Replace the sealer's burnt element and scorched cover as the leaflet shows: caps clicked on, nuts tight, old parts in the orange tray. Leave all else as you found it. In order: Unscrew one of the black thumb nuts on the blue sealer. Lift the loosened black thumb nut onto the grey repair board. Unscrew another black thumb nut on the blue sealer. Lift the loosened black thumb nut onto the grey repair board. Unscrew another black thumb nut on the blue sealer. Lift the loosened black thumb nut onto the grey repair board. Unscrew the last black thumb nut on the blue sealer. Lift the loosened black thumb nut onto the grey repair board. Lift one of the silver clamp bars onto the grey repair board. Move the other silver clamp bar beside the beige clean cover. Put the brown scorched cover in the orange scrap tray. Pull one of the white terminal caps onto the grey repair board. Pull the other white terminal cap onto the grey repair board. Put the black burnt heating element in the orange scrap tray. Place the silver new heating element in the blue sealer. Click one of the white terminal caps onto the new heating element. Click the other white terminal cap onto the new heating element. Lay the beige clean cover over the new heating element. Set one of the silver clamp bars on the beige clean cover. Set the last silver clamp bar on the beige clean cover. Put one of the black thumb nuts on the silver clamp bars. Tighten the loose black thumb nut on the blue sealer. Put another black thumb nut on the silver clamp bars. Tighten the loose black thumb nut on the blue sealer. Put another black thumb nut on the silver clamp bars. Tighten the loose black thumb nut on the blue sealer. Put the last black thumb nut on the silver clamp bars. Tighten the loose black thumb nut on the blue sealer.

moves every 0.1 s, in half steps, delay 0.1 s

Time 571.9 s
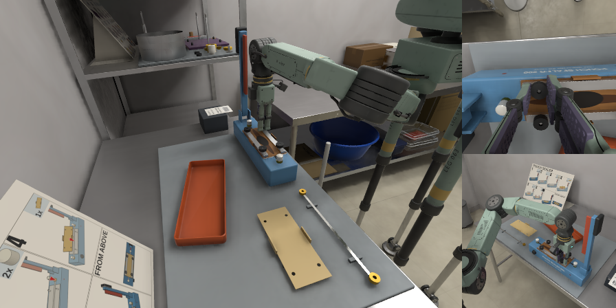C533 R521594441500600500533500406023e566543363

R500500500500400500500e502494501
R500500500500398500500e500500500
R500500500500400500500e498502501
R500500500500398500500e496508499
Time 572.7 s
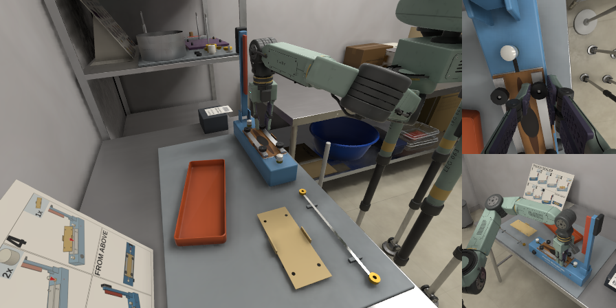C533 R521594441500600500599500515026e566542363

R499500498500594500500
R500500500500598500500
R500502500500600500500e492514502
R500502500500600500500e499498502
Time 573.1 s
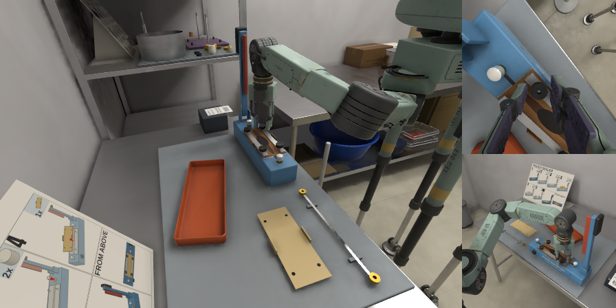C533 R521594441500600500588500452035e563550362

R500500500500600500500e499498502
R500500500500600500500e502496499
R500500500500600500500
R500500500500598500500e500498500
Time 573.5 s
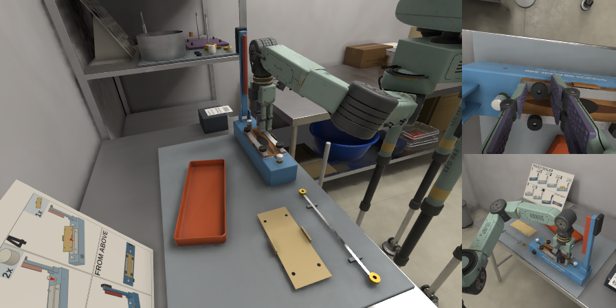C533 R521594441500600500523500403035e562551362

R498500501500600500500e501494502
R500500500498600501500
R500500500500600500500
R500500500500592500466e496514499
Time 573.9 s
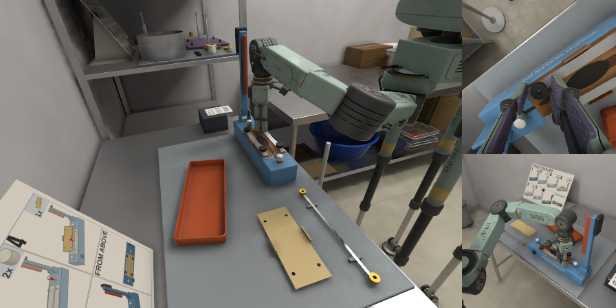C533 R521594441500600500460500408035e562551363

R500500500500562500500
R502500499500520500500
R500500500500466500500
R500500500500422500500e514466498
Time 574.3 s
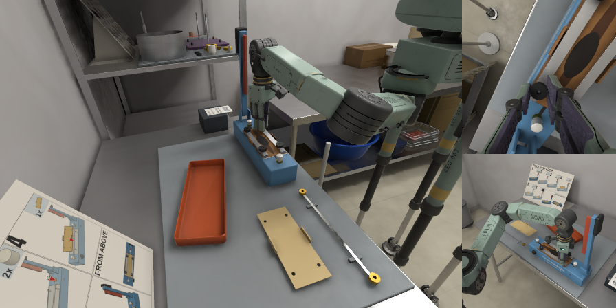C533 R521594441500600500433500426023e561554363

R500500500500402500500
R500500500500398500500
R500500500500400500500
R500500500500398500500
